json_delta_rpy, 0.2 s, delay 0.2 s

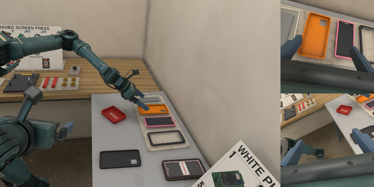R 434 -72 283, -15 86 -48, 99 13 -8, 110. L 635 394 90, 73 21 -65, 31 -95 4, 110. Camera 703 -433 625, -9 86 -51, 98 16 8

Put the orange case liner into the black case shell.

{"left": {"position": {"x": 0.8, "y": 6.2, "z": 0.4}, "rotation": {"roll": 0.8, "pitch": 0.1, "yaw": 0.3}}}
